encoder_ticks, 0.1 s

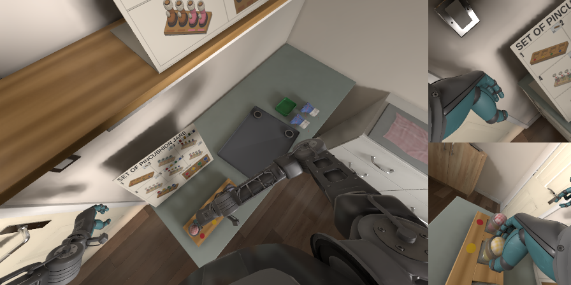R joints 43 31 -109 117 30 -40 1, 148 43 83, 2 0 -100, -19 98 0, 56, tips 15 11 124, 24 82 125, 6 83 125, -10 40 66. L joints -23 118 -41 138 -12 -45 134, 296 429 209, 0 2 -100, -96 -28 -1, 29, tips 15 -25 124, 24 -69 125, 6 -69 126, -10 -40 66. Torso joints 613. Base. Head -19 69. Camera 213 -18 872, 34 -12 -93, -33 -94 0
2532,2400,803,3384,2388,1593,2062,56,15,11,124,24,82,125,6,83,125,-10,40,66,1788,3385,1582,3619,1909,1540,3572,29,15,-25,124,24,-69,125,6,-69,126,-10,-40,66,613,0,0,2048,1829,2830

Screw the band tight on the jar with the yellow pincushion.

2565,2389,783,3375,2450,1607,2021,48,15,15,124,24,77,125,6,78,125,-10,41,65,1788,3386,1581,3619,1908,1541,3573,29,15,-25,124,23,-69,126,6,-69,126,-10,-40,66,613,0,0,2048,1830,2829
